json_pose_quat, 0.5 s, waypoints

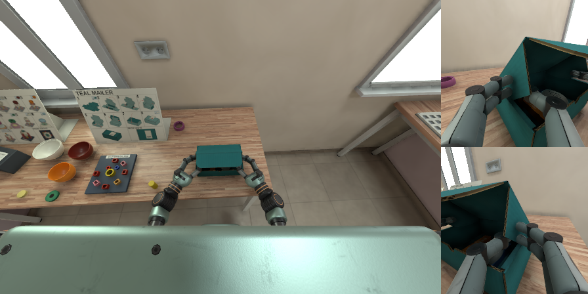R 457 -102 97, 88 48 0, 48 -88 0, 1, tips 0 -8 146, 12 10 147, -12 10 146. L 458 116 98, 86 -51 0, -51 -86 0, 7, tips 0 13 146, 12 -10 147, -12 -11 147. Base. Head 0 57. Camera 121 0 738, 54 0 -84, 0 -100 0
{"right": {"position": [0.457, -0.102, 0.097], "rotation": [0.175, -0.684, -0.177, -0.686], "gripper": 0.001, "thumb": [0.000, -0.008, 0.146], "index": [0.012, 0.010, 0.147], "middle": [-0.012, 0.010, 0.146]}, "left": {"position": [0.458, 0.116, 0.098], "rotation": [0.188, 0.682, -0.185, 0.682], "gripper": 0.007, "thumb": [0.000, 0.013, 0.146], "index": [0.012, -0.010, 0.147], "middle": [-0.012, -0.011, 0.147]}, "base": [0.000, 0.000, 0.000], "head": [0.000, 1.001]}

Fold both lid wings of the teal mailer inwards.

{"right": {"position": [0.458, -0.102, 0.097], "rotation": [0.176, -0.683, -0.178, -0.686], "gripper": 0.000, "thumb": [0.000, -0.003, 0.144], "index": [0.012, 0.005, 0.146], "middle": [-0.012, 0.006, 0.145]}, "left": {"position": [0.404, 0.123, 0.103], "rotation": [0.181, 0.672, -0.224, 0.682], "gripper": 0.056, "thumb": [0.000, 0.038, 0.145], "index": [0.012, -0.037, 0.147], "middle": [-0.012, -0.037, 0.147]}}
